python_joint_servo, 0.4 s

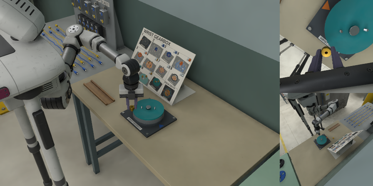R joints -49 108 84 134 73 82 -139, 554 -119 104, -1 0 -100, 80 -59 -1, 24. Torso joints 625. Base. Camera -62 -958 998, 49 62 -62, 78 -63 -2
arm.servo_j([-0.850, 1.878, 1.466, 2.344, 1.273, 1.435, -2.424])
arm.gripper.move(0.024)
torso.move(0.625)
base.move(0.000, 0.000, 0.000)

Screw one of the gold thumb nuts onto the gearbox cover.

arm.servo_j([-0.827, 1.923, 1.490, 2.215, 1.245, 1.427, -2.615])
arm.gripper.move(0.000)
